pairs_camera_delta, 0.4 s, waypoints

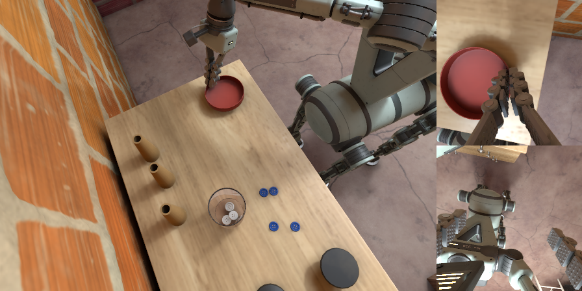R 174 -431 494, 10 40 91, -40 -82 40, 116. L -19 -187 746, -13 61 78, -72 -60 34, 2. Camera 641, -10 -40 -91

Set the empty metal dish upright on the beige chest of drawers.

R: position x=+0 y=+0 z=+0 | L: position x=+1 y=+3 z=+9 rotation rx=+0.1 ry=+0.0 rz=+0.0 grip=+15
